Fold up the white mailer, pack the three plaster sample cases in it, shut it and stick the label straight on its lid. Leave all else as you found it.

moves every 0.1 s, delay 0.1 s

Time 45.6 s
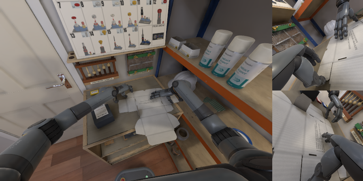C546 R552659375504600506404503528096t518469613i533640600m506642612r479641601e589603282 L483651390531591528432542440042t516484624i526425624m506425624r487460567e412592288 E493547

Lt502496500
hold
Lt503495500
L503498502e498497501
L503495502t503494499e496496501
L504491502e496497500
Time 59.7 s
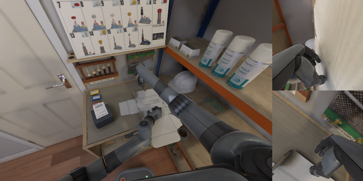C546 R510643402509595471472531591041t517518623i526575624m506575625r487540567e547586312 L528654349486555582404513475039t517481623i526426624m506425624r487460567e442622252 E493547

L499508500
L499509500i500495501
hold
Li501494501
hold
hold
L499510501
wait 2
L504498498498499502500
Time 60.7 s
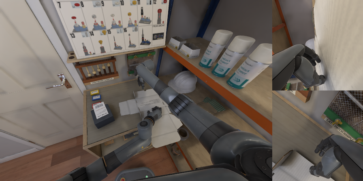C546 R510643402509595471472531591041t517518623i526575624m506575625r487540567e547586312 L528654349486555582404513475040t517481623i526426625m506425624r487460567e442622252 E493547

L507498495498497502500i501493501
L509503494i500497500
L507509493500498501500i500503499
L504509494i500504499
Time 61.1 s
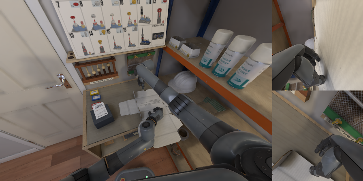C546 R510643402509595471472531591041t517518623i526575624m506575625r487540567e546586311 L530654346483556581405511472042t517481623i526421625m506425624r487460567e444622250 E493547

Li500503499
Li500503500
L498508501i500503500
hold
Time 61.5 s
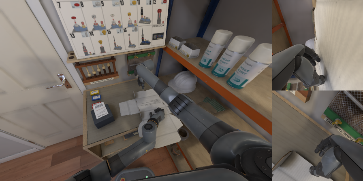C546 R510643402509595471472531591041t517518623i526575624m506575625r487540567e547586312 L532654346483555582405513471041t517482623i526424624m506425624r487460567e446622249 E493547

L497509500
Li500503500
hold
L497510501
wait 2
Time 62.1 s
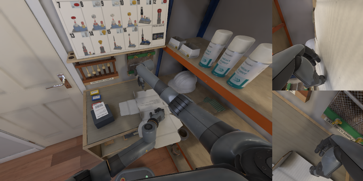C546 R510643402509595471472531591041t517518623i526575624m506575625r487540567e547586312 L532654346483555582405513472040t516482623i526424624m506425624r487460567e446622249 E493547

hold
R503510496499499500500 Lt501500501i500503501
R506519491499498500500
R507523490499498500500
R505520492499498500500 Lt501500500i500503500
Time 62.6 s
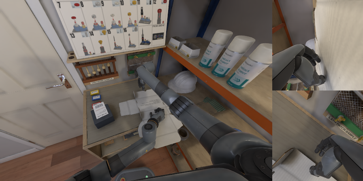C546 R511647400510595470471531590041t517518623i526575624m506575625r487540567e549589310 L532654346483555582405513472040t516482624i526425625m506425624r487460567e446622249 E493547

R504514492498499500500
R503506491497500499500
R502494493 Li500502499
R502483495500500500500
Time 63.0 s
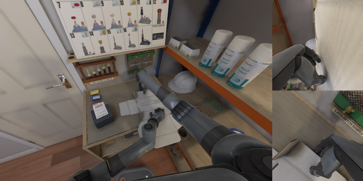C546 R513652396511594468470534589041t517518623i526575624m506575625r487540567e551593308 L532654346483555582405513472040t516482624i526425625m506425624r487460567e446622249 E493547

R503474492502500501500
R505469486505500502500
R507465480507500502500
R508464475507500502500i500497500 Lt502499499
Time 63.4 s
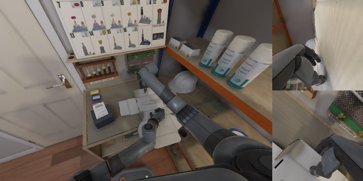C546 R514641391509596472469529591043t517518623i526577625m506576625r487540567e558597303 L532654345483555582405513472040t516482624i526425624m506425624r487460567e446622249 E493547

R509466470506500502500i500495500 L496510501498499502500
R510467467505500502500m500497499
R510471464504499502500i500495500
R510475462504499501500
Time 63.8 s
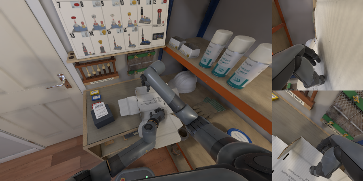C546 R517626379506598483469518593042t517518623i526577625m506576625r487540567e568605294 L532654345483555582405513472040t517481623i526425624m506425624r487460567e446622249 E493547

R511480459504500501500i500496500m500498500
R511485457503500501500 Lt502500501
R511490457 Li500503500
R511495459e516507474
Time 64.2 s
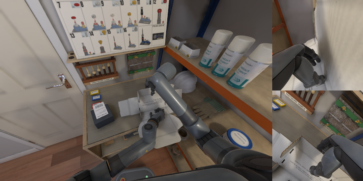C546 R521616361503600491468510594040t517518623i526574625m506574624r487540567e576610281 L532654345483555582405513472040t517481623i526425624m506425624r487460567e446622249 E493547

R509500465m500501500
R507504473i500498499
R505506482498500500500i500499499
R504507488497499499500
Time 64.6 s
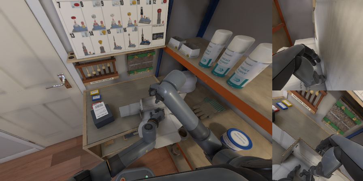C546 R525614345503600491468510594039t517518623i526573625m506574624r487540567e581613270 L532654346483555582405513471040t517481624i526425625m506425624r487460567e446622249 E493547

R503508493496497498500
R503510496495493498500i500498500 Lt502501500
R503512499495484498500
R504514502495475499500
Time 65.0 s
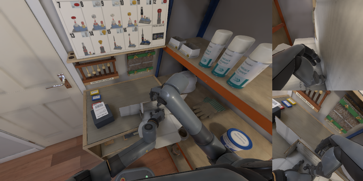C546 R527616341505599488464513592041t517518623i526575624m506575624r487540567e583613267 L532654345483555582405513471040t517481624i526425625m506425624r487460567e446622249 E493547

R505514507495465501500
R505513512495457503500i500499501
R504511515494452506500i500500501
R503509517494451508500i500501501e498485532
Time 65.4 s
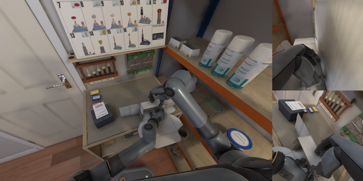C546 R529620343510598486424517563039t517518623i526573624m506575624r487540567e587610271 L532654346483555582405513471040t517481623i526425625m506425624r487460567e446622250 E493547

R502507517497454510500i500502501e497484531
R501506514500460511500e503481526
R501506509500477508500i500503500e505486515 Lt502502500
R501505505500492503500i500502500
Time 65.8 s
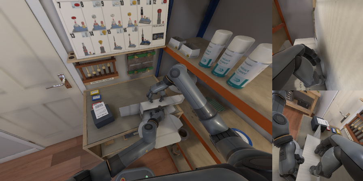C546 R529622348506599488400506500040t517518623i526574625m506575624r487540567e588603284 L532654346483555582405513472040t517481623i526425625m506425624r487460567e446622249 E493547

Ri500502500
hold
Rt499500500
R500505503 Lt502501501
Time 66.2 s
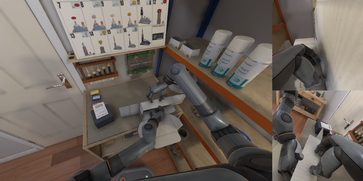C546 R529622349504599488400503493040t518518623i526575625m506575624r487540567e588601285 L532654346483555582405513472040t517482623i526425625m506425624r487460567e446622250 E493547

R500506503t498500500
hold
R500507504t498500501 Li500503500
R499507506m500501501
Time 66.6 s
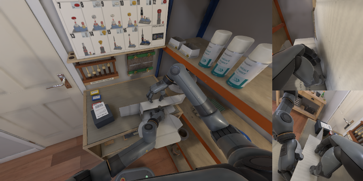C546 R529622349504599488400503493040t517518623i526575625m506574624r487540567e588601285 L532654346483555582405513471039t517481624i526425625m506425624r487460567e446622250 E493547

R499507507 Lt502502500
R499507507
R500507507
hold
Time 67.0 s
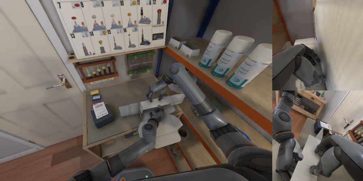C546 R528622351504599488400503493040t517519624i526575625m506574624r487540567e588601286 L532654346483555582405513471040t517481624i526425625m506425624r487460567e446622250 E493547

Rt498500499m500502501 Lt502502500
Lt502503500
hold
Rm500502502
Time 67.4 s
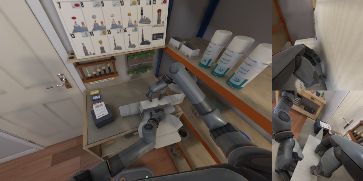C546 R528622351504599489400503493040t516519623i526576625m506574624r487540567e588601287 L532654346483555582405513472040t517482623i526425625m506425624r487460567e446622250 E493547

hold
Le491498513
Rt500499500m500503501 Le483495525
R500508503 Le481492530
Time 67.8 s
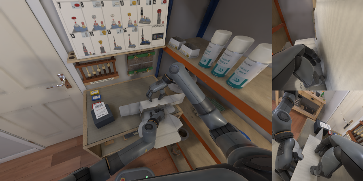C546 R528622351503599489400503493040t516519623i526576625m506574624r487540567e588601287 L532654346483555582405513471040t517482623i526425625m506425624r487460567e445622252 E493547

Le483489530
Ri500500501 Lt502501501e485487530
Rt500500501m500504502 Le489490523
hold
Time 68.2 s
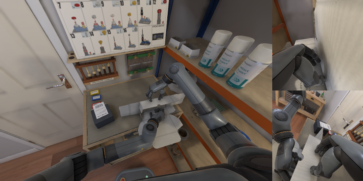C546 R528622351503599489400502493040t516518623i526575625m506574624r487540567e588601287 L532654346483555582405513471040t517482624i526425625m506425624r487460567e438617265 E493547

Rt501500500
Rt501500500
Ri500500499
hold
Rm500505502 L497504495497499503500
L499494485497497504500t502502500
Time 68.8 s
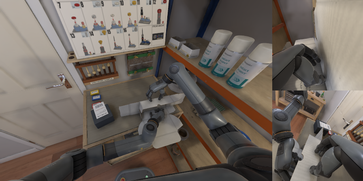C546 R528622351503599489400502493040t517518624i526575625m506574624r487540567e588601287 L532654346482555582405513471040t517482624i526424625m506425624r487460567e437616267 E493547

L499484475496496503500
L496475469495496502500t499500499i500499500
R501507500m500505502 L483474465491496501500t498499499i500498500
L469474464486496499500t498498500e474503481
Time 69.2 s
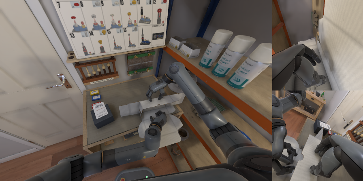C546 R528622351503599489400503493040t517519624i526575624m506575624r487540567e587601286 L530646333476560576407507465040t518483624i526427625m506425624r487460567e435618262 E493547

R500507501m500505502 L453479473482497497500t499499500i500499500e462498483
L441484484479499496500i500499500
L435486494479500495500
Rt500499500 L434487500481499495500
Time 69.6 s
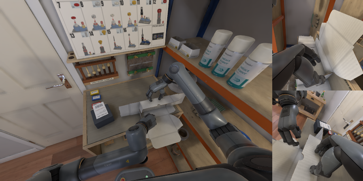C546 R528622351504599489400503493040t517519624i526575624m506575624r487540567e587601286 L508638322478580556408502462040t517482624i526425625m506425624r487460567e419617254 E493547

L434488504484498495500
L435488506486498494500
L435488509487497494500
L436489512488496495500
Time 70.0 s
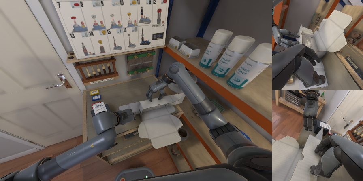C546 R528622351504599489400503493040t517519624i526575624m506575624r487540567e588601286 L479633322485592536408501460040t517482624i526425625m506425624r487460567e396606247 E493547

L446491522491494497500
L460495535496491499500
Rm500506502 L473499539500490501500
L484500536501490502500
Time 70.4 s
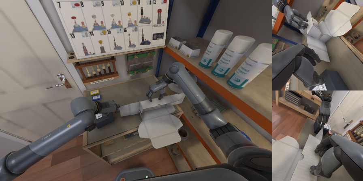C546 R528622351504599489400503493040t517518623i526575624m506575624r487540567e588601286 L458630333485596525413500450040t517482624i526425625m506425624r487460567e383593246 E493547

L492501524501493502500
Rm500506502
hold
hold
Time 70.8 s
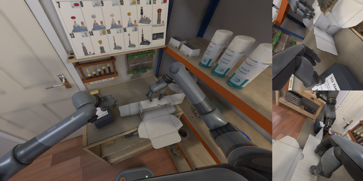C546 R528622351504599489400503493040t517519623i526575624m506575624r487540567e588601286 L455630341482595525417499444040t517482624i526425625m506425624r487460567e385594250 E493547

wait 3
Rt500498500 L500500501
hold
hold
L511499506
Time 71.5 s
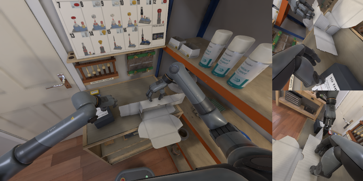C546 R528622351504599489400503493040t517519623i526575624m506575624r487540567e588601286 L455630341482595525417499444040t517482624i526425625m506425624r487460567e385594250 E493547

L522498510500501501500
L527499510
Rt501499501 L526500507
L517501503
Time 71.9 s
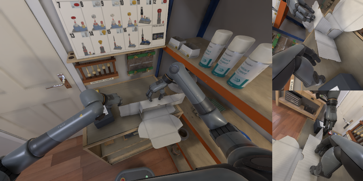C546 R528622351504599489400503493040t517519623i526575624m506575624r487540567e587601286 L464629344481595525417498444040t517482624i526425625m506425624r487460567e389597257 E493547

hold
R500506501m500506502
hold
L501500499
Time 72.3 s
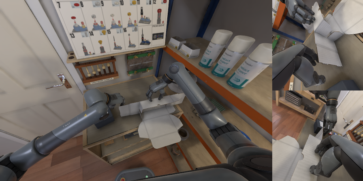C546 R528622351504599489400503493040t517519624i526575624m506575624r487540567e588601286 L466629344481595525417498444040t517482624i526425625m506425624r487460567e392599259 E493547

R500507501t500498500 L505500489
Rt500497500 L509501477
L512502471501504501500
L516502470504510502500
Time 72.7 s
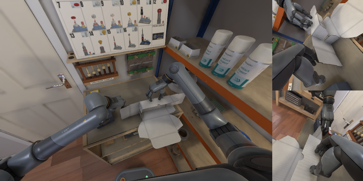C546 R528622351504599489400503493040t517519624i526575624m506575624r487540567e588600286 L469629337481595526417499445040t517482624i526425625m506425624r487460567e392600256 E493547

L521504472506515503500
Rm500507503 L522505477507518503500
L515503488505512502500
L505502497
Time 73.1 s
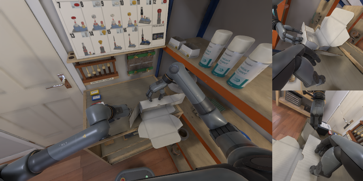C546 R528622351504599489400503493040t517519624i526575624m506575624r487540567e588601287 L477630326485591539407499464040t517482624i526425625m506425624r487460567e390600252 E493547

hold
hold
L514503496503506501500
L529505491506513502500
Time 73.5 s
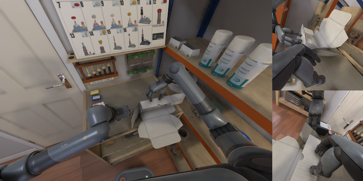C546 R528622351504599489400503493040t517518624i526575624m506574625r487540567e588601286 L478631326485590540406499466040t517482624i526425625m506425624r487460567e390600251 E493547

R501507501 L535506493509516502500
Rm500508502 L535507498512516501500
L533508502513518500500
Rm500508502 L531508506515520500500
